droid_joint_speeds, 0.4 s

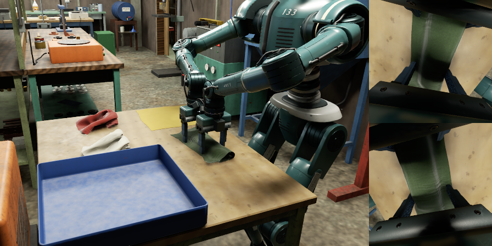R joints 63 26 -93 101 64 -81 -17, 382 -61 15, -1 0 -100, 100 10 -1, 77. L joints 78 21 -111 103 72 -68 2, 370 48 16, 1 0 -100, -100 -8 -1, 71. Torso joints 434. Base. Camera 873 958 518, -37 -85 -37, -92 40 2

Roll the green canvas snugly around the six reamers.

[0.00, 0.00, 0.00, 0.00, 0.00, 0.00, 0.00, 0.34, 0.00, 0.00, 0.00, 0.00, 0.01, 0.00, -0.01, 0.39, 0.000, 0.000, 0.000, 0.000]
